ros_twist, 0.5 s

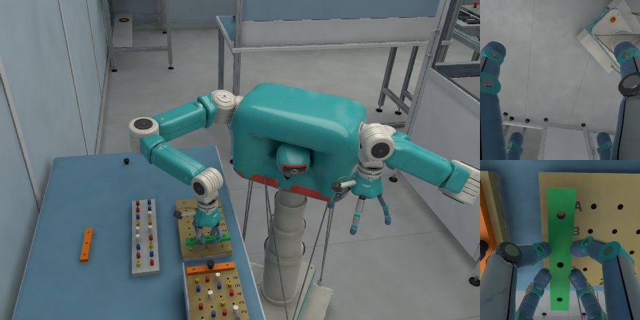R 430 -144 74, -1 0 -100, -98 17 1, 29, tips 0 -21 123, 22 0 122, 0 22 122, -22 0 122. L 394 273 303, 0 0 -100, 0 -100 0, 126, tips 0 73 123, 73 0 123, 0 -73 123, -73 0 123. Base. Camera 1323 307 1045, -77 -31 -56, -39 92 4

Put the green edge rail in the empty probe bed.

right_twist: {linear: {x: 0.009, y: -0.003, z: -0.014}, angular: {x: -0.01, y: -0.01, z: 0.00}}
right_gripper: {position: 0.015}
right_thumb: {thumb_x: 0.000, thumb_y: 0.000, thumb_z: 0.000}
right_index: {index_x: 0.000, index_y: 0.000, index_z: 0.000}
right_middle: {middle_x: 0.000, middle_y: 0.000, middle_z: 0.000}
right_ring: {ring_x: 0.000, ring_y: 0.000, ring_z: 0.000}
left_twist: {linear: {x: 0.000, y: 0.000, z: 0.000}, angular: {x: 0.00, y: 0.00, z: 0.00}}
left_gripper: {position: 0.126}
left_thumb: {thumb_x: 0.000, thumb_y: 0.000, thumb_z: 0.000}
left_index: {index_x: 0.000, index_y: 0.000, index_z: 0.000}
left_middle: {middle_x: 0.000, middle_y: 0.000, middle_z: 0.000}
left_ring: {ring_x: 0.000, ring_y: 0.000, ring_z: 0.000}
cmd_vel: {linear: {x: 0.000, y: 0.000}, angular: {z: 0.000}}
